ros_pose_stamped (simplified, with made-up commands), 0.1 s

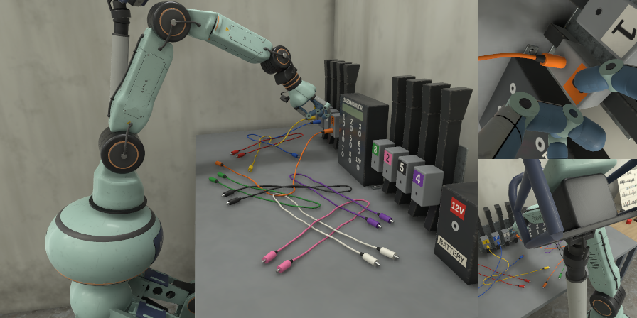R 594 124 137, 59 0 -81, 81 3 59, 35, tips 0 28 102, 21 12 133, -21 12 132. Base. Camera 197 -1059 447, 9 94 -33, 99 -12 -6
pose: {position: {x: 0.5936, y: 0.1238, z: 0.1367}, orientation: {x: 0.663, y: 0.682, z: 0.217, w: 0.223}}
gripper: {position: 0.0352}
thumb: {thumb_x: 0.0000, thumb_y: 0.0285, thumb_z: 0.1023}
index: {index_x: 0.0206, index_y: 0.0121, index_z: 0.1328}
middle: {middle_x: -0.0210, middle_y: 0.0124, middle_z: 0.1322}
base: {forward: 0.0000, left: 0.0000, turn_left: 0.000}

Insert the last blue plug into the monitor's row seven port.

pose: {position: {x: 0.5658, y: 0.1267, z: 0.1387}, orientation: {x: 0.668, y: 0.676, z: 0.215, w: 0.224}}
gripper: {position: 0.0347}
thumb: {thumb_x: 0.0000, thumb_y: 0.0285, thumb_z: 0.1021}
index: {index_x: 0.0205, index_y: 0.0121, index_z: 0.1329}
middle: {middle_x: -0.0214, middle_y: 0.0125, middle_z: 0.1327}
